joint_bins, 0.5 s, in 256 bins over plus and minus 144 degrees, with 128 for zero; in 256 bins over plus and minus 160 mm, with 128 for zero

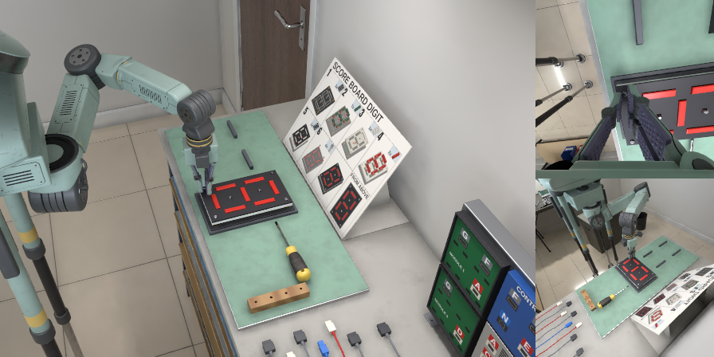R joints -74 105 75 131 69 91 -140, 568 31 70, 0 0 -100, 99 -16 0, 8. Torso joints 618. Base. Camera 333 -1082 1115, 26 69 -67, 94 -34 0

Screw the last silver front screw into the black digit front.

129 123 126 129 130 133 182 0 128 128 128 128
